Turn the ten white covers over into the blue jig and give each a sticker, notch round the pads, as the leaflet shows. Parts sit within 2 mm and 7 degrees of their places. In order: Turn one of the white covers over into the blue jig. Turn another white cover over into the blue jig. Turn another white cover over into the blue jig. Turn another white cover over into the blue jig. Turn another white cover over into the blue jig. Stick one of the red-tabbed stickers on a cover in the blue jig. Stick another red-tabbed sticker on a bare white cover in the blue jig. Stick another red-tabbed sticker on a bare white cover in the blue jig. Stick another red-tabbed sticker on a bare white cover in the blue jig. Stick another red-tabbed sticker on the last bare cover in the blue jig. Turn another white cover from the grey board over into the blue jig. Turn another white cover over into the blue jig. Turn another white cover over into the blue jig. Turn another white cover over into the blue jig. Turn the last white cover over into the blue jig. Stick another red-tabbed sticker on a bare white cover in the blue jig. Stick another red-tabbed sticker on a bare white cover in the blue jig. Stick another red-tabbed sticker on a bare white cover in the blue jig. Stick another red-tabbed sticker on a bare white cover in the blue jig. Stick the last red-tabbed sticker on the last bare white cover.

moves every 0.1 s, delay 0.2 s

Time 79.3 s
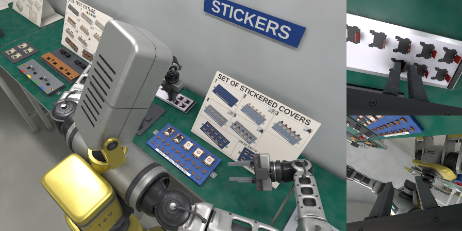C549 R547687353408535518508561421039e572645280 L498722471500600500580500440014e430651451

hold
hold
L500499500500499500500
L500493499500497500500
L500487498500495500500
L501485493500490500500
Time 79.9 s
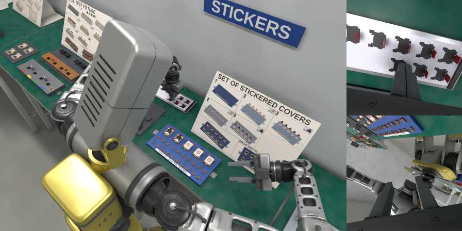C549 R547687353408535518508561421039e572645280 L498721471500600500580500441000e430651451

L503487487500486500500e500490501
Re500499501 L506488481500483500500e502489500
L507490475500482500500
L508491470499481500500
L510491467499481500500
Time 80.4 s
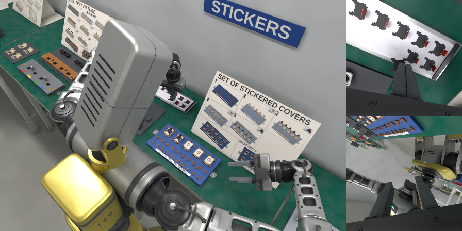C549 R547687353408535518508561421039e572645280 L500714464500600501592500462000e430646452

L511493465500482500500
L511494464500481500500
L510495463499481500500
L511496462499481500500
L511498461500481500500
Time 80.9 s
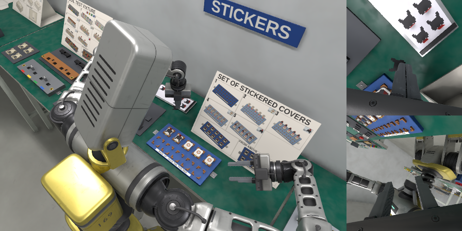C549 R547687353408535518508561421039e572645280 L506710445500600500600500497000e434643451

L511499461500481500500
L511500463499481500500
L511501464499481500500e520495492
L510503464500482500500e521497491
L509504466500482500500e522501490
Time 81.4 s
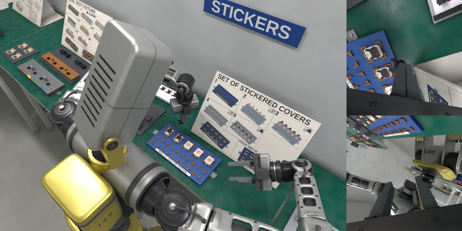C549 R547687353408535518508561421039e572645280 L512709424500600500595500533000e443642448

L508507469499481500500
L508509473499481500500
L507510478500483500500
L505511484500485500500
L502511491500488500500
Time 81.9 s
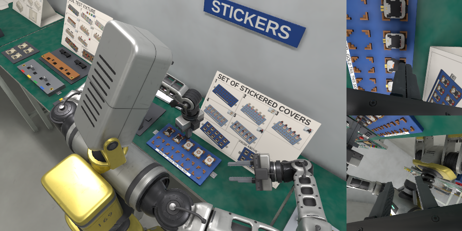C549 R547687353408535518508561421039e572645280 L517713407500600500577500563000e455643443

L501509496500491500500
L501505499
hold
hold
hold
